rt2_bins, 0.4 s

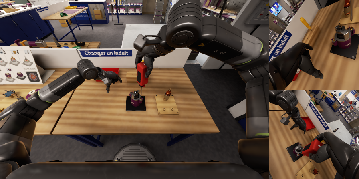R 390 -38 315, -2 2 -100, 86 51 -1, 36, tips 15 21 124, 23 71 125, 6 72 125, -10 43 56, -22 41 51. L 472 134 126, 0 -1 -100, -77 63 0, 72, tips 15 12 123, 15 -106 124, 6 -44 74, -10 -40 66, -21 -39 60. Base. Head 0 50. Camera 72 0 573, 64 0 -77, 0 -100 0

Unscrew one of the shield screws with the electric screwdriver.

0 158 165 143 128 128 127 199 128 128 128 128 128 128 128 128 128 128 128 128 128 128 128 128 128 128 128 128 128 65 128 128 128 128 128 128 128 128 128 128 128 128 128 128 128 128 128 128 128 128
